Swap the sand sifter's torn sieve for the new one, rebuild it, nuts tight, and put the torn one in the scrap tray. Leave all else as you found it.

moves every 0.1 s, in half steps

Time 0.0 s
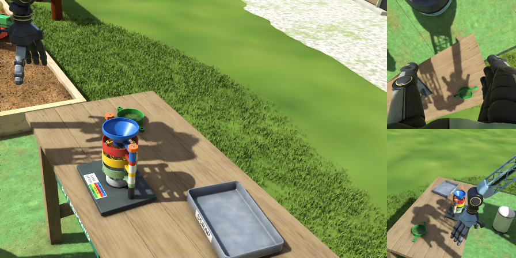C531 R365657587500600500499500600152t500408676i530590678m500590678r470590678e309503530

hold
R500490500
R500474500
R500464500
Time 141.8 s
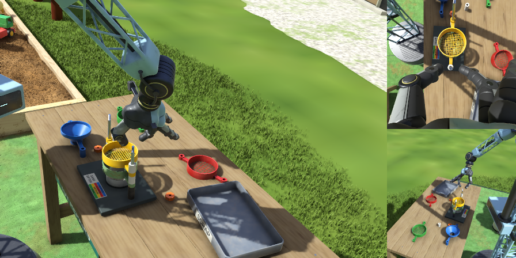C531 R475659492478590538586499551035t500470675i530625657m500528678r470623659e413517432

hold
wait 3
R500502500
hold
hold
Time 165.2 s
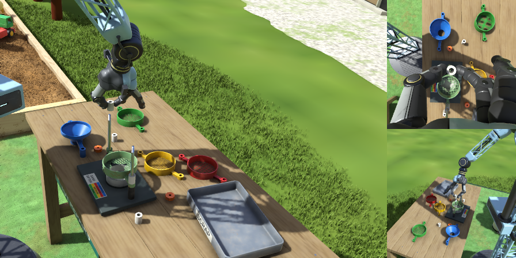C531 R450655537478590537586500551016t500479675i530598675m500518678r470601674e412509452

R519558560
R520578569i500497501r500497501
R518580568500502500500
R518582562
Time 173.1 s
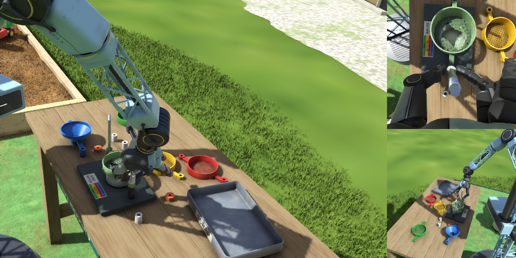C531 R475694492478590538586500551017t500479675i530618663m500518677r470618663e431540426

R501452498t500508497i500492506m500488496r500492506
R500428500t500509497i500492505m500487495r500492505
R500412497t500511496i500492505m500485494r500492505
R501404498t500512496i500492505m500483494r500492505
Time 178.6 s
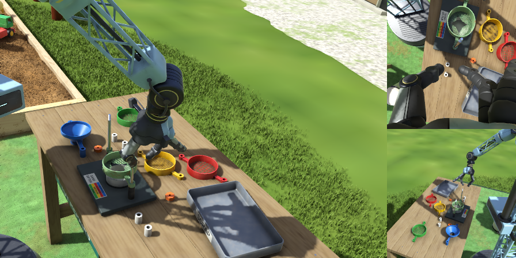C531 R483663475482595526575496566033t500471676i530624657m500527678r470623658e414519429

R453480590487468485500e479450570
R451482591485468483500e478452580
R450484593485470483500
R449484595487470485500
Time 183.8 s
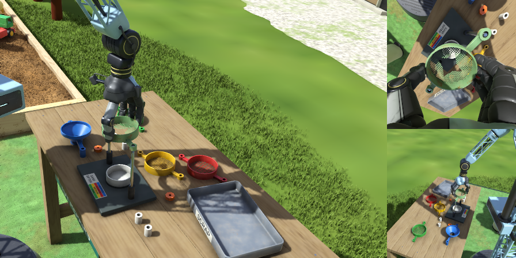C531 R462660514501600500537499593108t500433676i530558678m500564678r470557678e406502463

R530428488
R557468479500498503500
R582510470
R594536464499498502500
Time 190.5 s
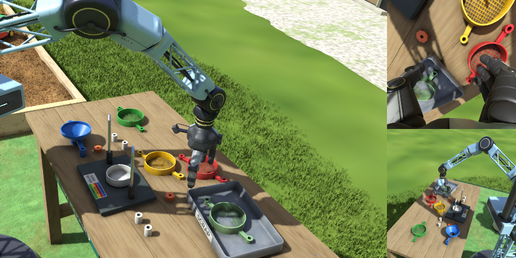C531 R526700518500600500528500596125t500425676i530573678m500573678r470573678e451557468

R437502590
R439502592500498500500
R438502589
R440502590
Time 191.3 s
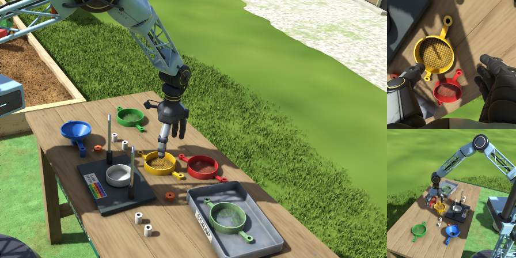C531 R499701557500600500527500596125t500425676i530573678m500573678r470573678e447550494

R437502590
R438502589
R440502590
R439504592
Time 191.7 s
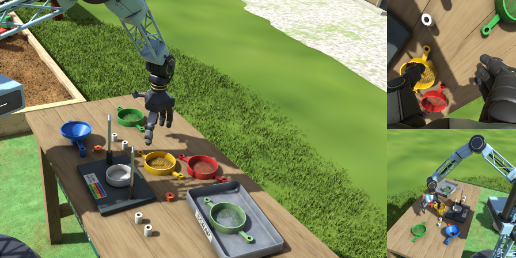C531 R485702577500600499527500596125t500425676i530573678m500573678r470573678e443550509

R437504590
R437502590
R437502590
R437504590e479514560
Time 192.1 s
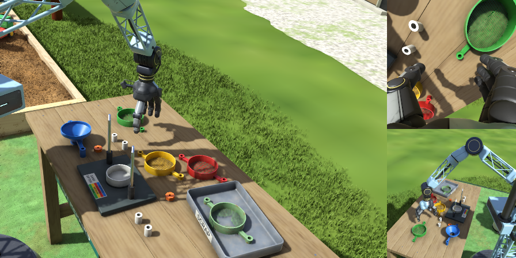C531 R472703597500600499527501596125t500425676i530573678m500573678r470573678e437551523

R437504590502498501500
R439502587
R442504584
R456510562501500498500
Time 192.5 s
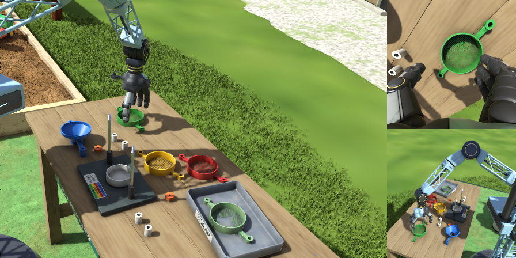C531 R458704616499600500526500596125t500425676i530573678m500573678r470573678e432555536

R476520534
R491518511
R498508503
hold
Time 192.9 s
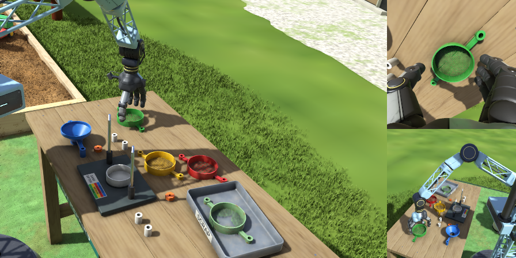C531 R455707620500600500526500596125t500425676i530573678m500573678r470573678e431557541

R500498500
hold
hold
hold
hold
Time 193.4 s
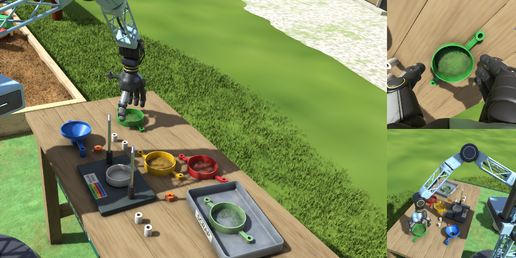C531 R455707621500600500526500596125t500425676i530573678m500573678r470573678e431557541

R502518501
R505538504t500502500i500499500m500499500r500498500
R503542502t500505500i500495500m500495500r500495500
R500532500t500509500i500492500m500492500r500491500
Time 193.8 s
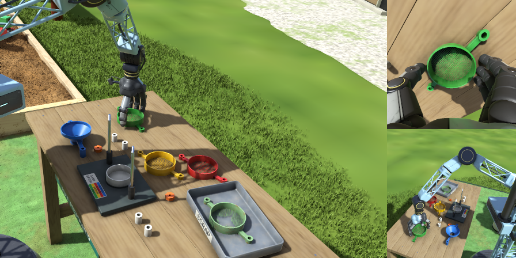C531 R456714621500600500526500596120t500427676i530571678m500571678r470570678e432562542

R500514500t500511500i500490500m500489500r500489500
R500506500t500509500i500489500m500488500r500489500
Rt500497500i500489500m500501500r500490500
R498500499t500502501i500499500m500496500r500499500
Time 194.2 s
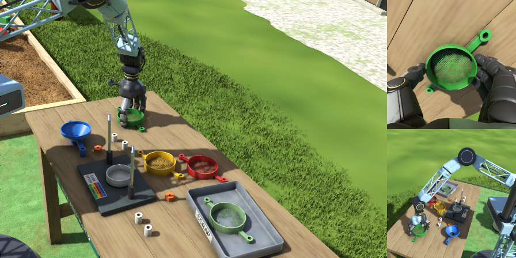C531 R456715621500600500526500596112t500430675i530559678m500566678r470559678e432564543

Rt500511502i500499501m500492501r500498501
Rt500521502i500497501m500488501r500496501
R500498500t500519501i500494500m500490501r500493500
R500490500t500521499i500489499m500483500r500487499
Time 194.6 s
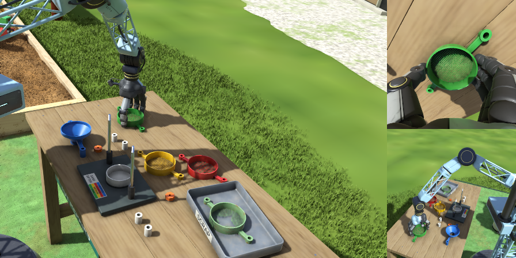C531 R456715621500600500526500596109t500434677i530559679m500566678r470559678e432563543

R501480496
R507462478m500482500
R516448460500502500500t500522500i500491500r500489500
R526442437
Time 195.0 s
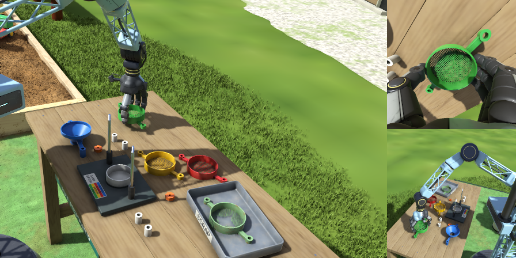C531 R458707615500600500527500596108t500433676i530558678m500564678r470558678e432557539

R532444421500502500500
R535446413
R535446413499502502500e512452423
R533448412499504502500
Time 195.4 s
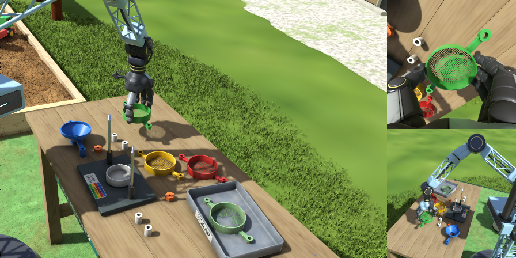C531 R466695597500600500528499596108t500433676i530558678m500564678r470558678e433544524

R530448409499504502500
R526446408
R520444409499502502500
R515444410499504502500
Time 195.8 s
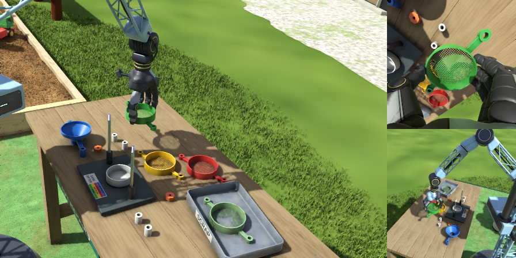C531 R471683577500600501530499595108t500433676i530558678m500564678r470558678e432533507

R509446408
R500446406499502502500
R494446407499504502500
R489444407
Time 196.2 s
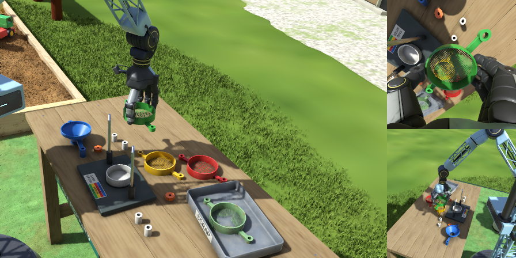C531 R471672557500600501533499595108t500433676i530558678m500564678r470558678e426521492

R483446408499502502500
R477446409499504502500
R475448409
R475448409
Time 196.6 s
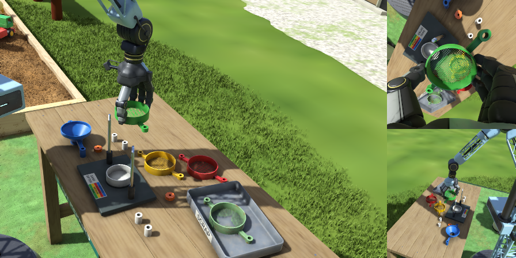C531 R466660538500600500534500594108t500433676i530558678m500564678r470558678e415509478

R475450412499502502500e442456442
R477462419499504502500e450464451
R482478432e463476463
R489502459
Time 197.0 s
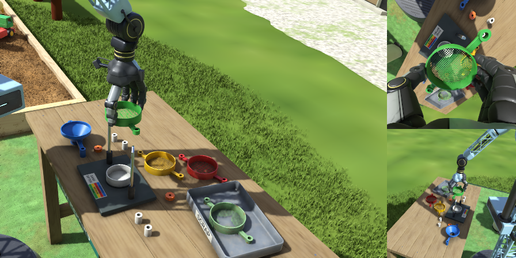C531 R462654521500600500536500593108t500433676i530558678m500564678r470558678e404501468

R494520482
R500518497
hold
R498500499
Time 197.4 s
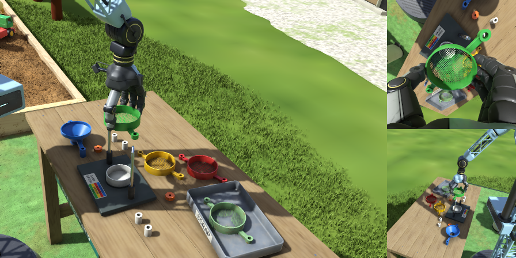C531 R461656520500600500536500593108t500433676i530558678m500564678r470558678e405501467

hold
hold
hold
hold
R501502483498502499500
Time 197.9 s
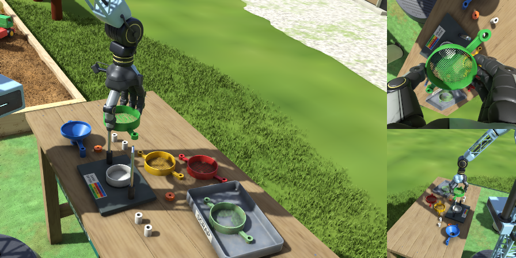C531 R461657520500600500536500593108t500433676i530558678m500564678r470558678e405501467

R499504469500502497500
R497510468
R497514478501500498500
R500514490
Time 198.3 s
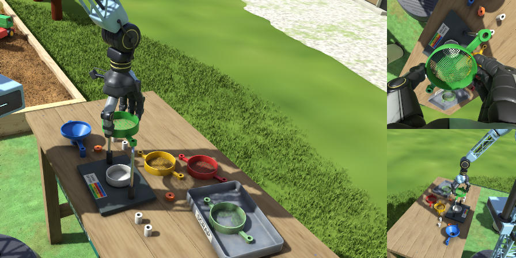C531 R461659514501600500537500593108t500433676i530558678m500564678r470558678e404501465

R500512497
R500512500
R500510500
R500506500
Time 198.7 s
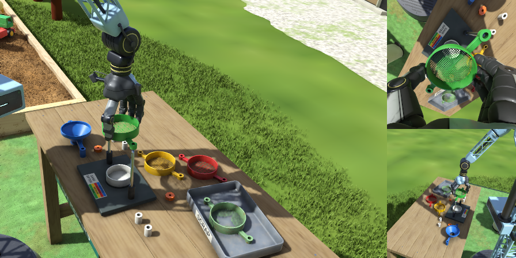C531 R461662514501600500537500593108t500433676i530558678m500564678r470558678e406502465

hold
hold
hold
R498520499
R498542499
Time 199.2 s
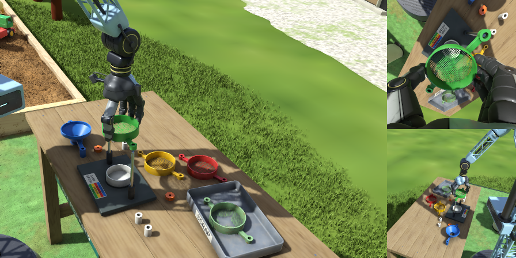C531 R461663514501600500537500593108t500433676i530558678m500564678r470558678e407503466

R500562500
R500570500
R500572500
R500572500
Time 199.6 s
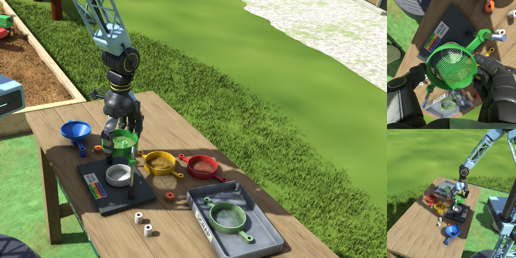C531 R461676514501600500537500593108t500433676i530558678m500564678r470558678e417511470

R500574500
R500572500
R500564500
R498554499
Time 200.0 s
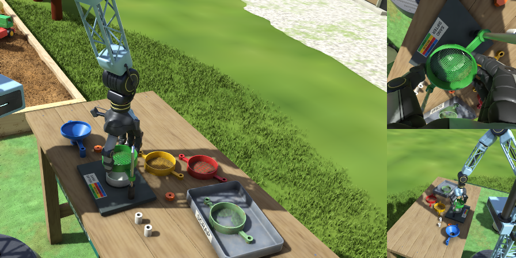C531 R461692514501600500537500593108t500433676i530558678m500564678r470558678e427520476

R498536499
R500520500
R500506500
hold
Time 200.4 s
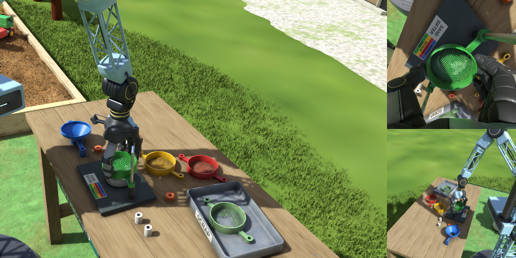C531 R461698514501600500537500593108t500433676i530558678m500564678r470558678e430523480

hold
Rt500517500i500496501m500487501r500495501
Rt500506503i500515501m500497503r500510501
Rt500488503i500539496m500512503r500534498
R500504500t500475500i500553486m500517502r500560482
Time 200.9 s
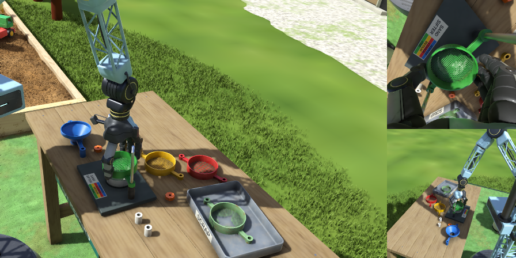C531 R461699514501600500537500593119t500429678i530582679m500571680r470578679e430523480

Rt500475499i500546483m500521499r500549483
Rt500486499i500530484m500516498
Rt500496499i500517488r500511492
Rt500496498i500509493m500503499r500508494
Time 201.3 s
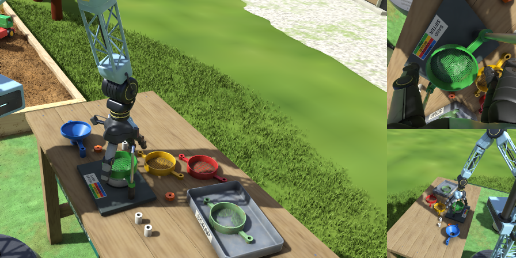C531 R461699514501600500537500593152t500411677i530622660m500591678r470618662e430523480

Rt500497499r500507495
R500492500t500500499m500496500r500505496
R500482500t500506500m500493500
R498474499t500510500m500491500
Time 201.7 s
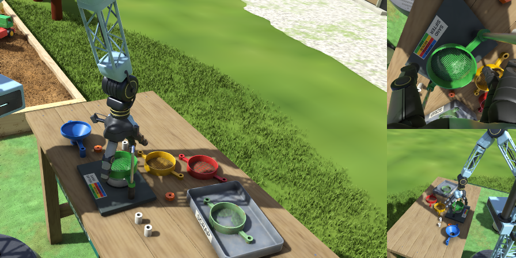C531 R461697514501600500537500593149t500412677i530624658m500585679r470622660e429522479

R498470499t500510499m500490499
R500466500t500509499m500490499
R500462500t500508499m500489499
R500460497t500507500m500489500
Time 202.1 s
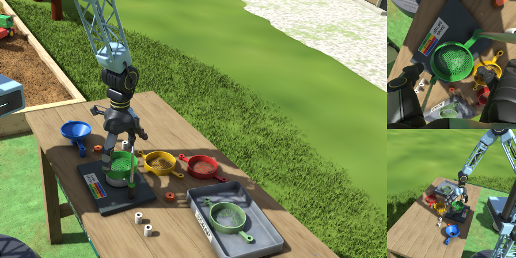C531 R461689514501600500537500593125t500423676i530624658m500572678r470620661e425517476

R498462499t500507500m500489500
R502468494t500507500m500489500
R506478489502504501500t500507499m500489500
R512490479503508505500t500508499m500488500
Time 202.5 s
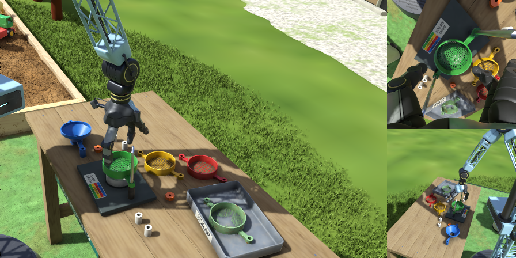C531 R462683512501600500538499592105t500431676i530624658m500559678r470620661e421513471

R517500472505510507500t500508500m500488501
R520506468505510507500t500509500m500488500
R519510466505512507500t500509500m500488500
R518512464505512507500t500509500m500488500
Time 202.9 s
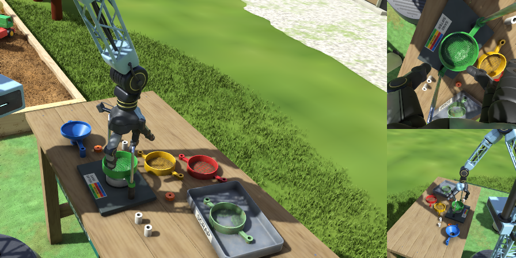C531 R466684506496600504546498589082t500440676i530624658m500545678r470620661e423517462

R520512462506512505500t500509500m500495500e514526443
R520512465506512505500t500510500m500495500e514526443
R518512464507512508500t500510500m500496500e512526449
R520514465507512508500t500510500e511526453
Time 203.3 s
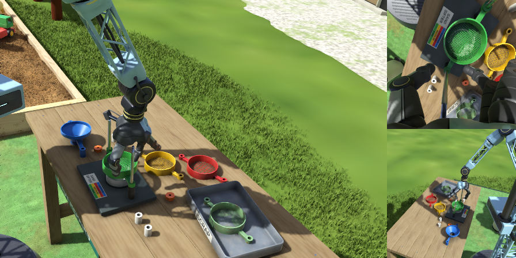C531 R470687498491599509554497584065t500450676i530624658m500538678r470620661e426522450

R520512465505512507500t500511500m500498500e509526453
R520512465505510507500t500502500m500495499r500504496
R518512464505510507500t500507499i500498502m500486497r500502499
R518512464506512505500t500502500i500501499m500501500r500505496
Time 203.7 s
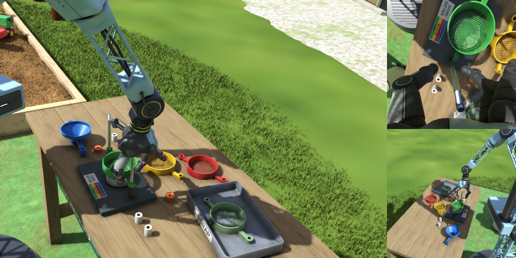C531 R474690490488598514561496580050t500457676i530623658m500530677r470621661e428528440

R518512464506512505500t500501500m500503501
R518512464505512507500t500503500m500508501
R520514465505512507500
R520512465505512507500i500502498m500502500
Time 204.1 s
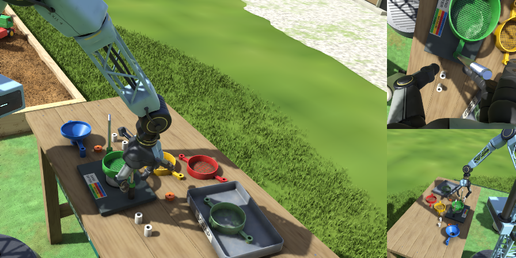C531 R479692483484597519568496573054t500460676i530623658m500537678r470624657e429533431

R518512464505512507500
R518512464505512507500
R520512465506512505500
R520512465506512505500
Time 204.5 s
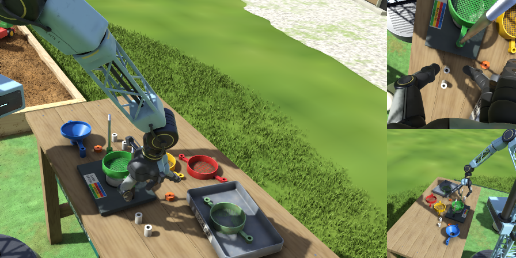C531 R483695475482595525574497567053t500461676i530623659m500537678r470625657e429540423

R520512465505512507500
R517512465505510507500
R519512466505510507500
R518512464505512507500
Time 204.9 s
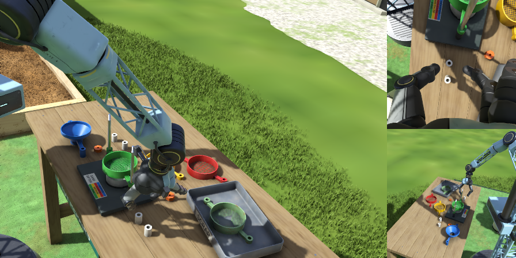C531 R487697468479593530580498560053t500461676i530623659m500537678r470625657e430546416

R518514464505512507500
R520512465506512505500
R520512465506512505500
R516516470503510505500
